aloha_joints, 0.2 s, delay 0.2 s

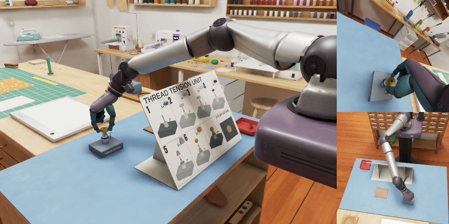R joints 21 87 59 51 -35 42 -57, 723 123 94, 0 0 -100, 46 89 0, 15, tips 16 25 125, 15 66 125, 6 43 74, -10 40 66, -21 40 60. Torso joints 855. Base. Camera -51 661 546, 60 -70 -39, -76 -65 -1
[0.364, 1.514, 1.034, 0.898, -0.606, 0.740, -0.989, 0.16, 0.016, 0.025, 0.125, 0.015, 0.066, 0.125, 0.006, 0.043, 0.074, -0.010, 0.040, 0.066, -0.021, 0.040, 0.060, 0.855, 0.000, 0.000, 0.000]

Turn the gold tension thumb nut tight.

[0.369, 1.528, 1.054, 0.880, -0.601, 0.766, -1.026, 0.00, 0.016, 0.034, 0.122, 0.016, 0.056, 0.123, 0.006, 0.043, 0.071, -0.010, 0.040, 0.063, -0.021, 0.040, 0.057, 0.855, 0.000, 0.000, 0.000]
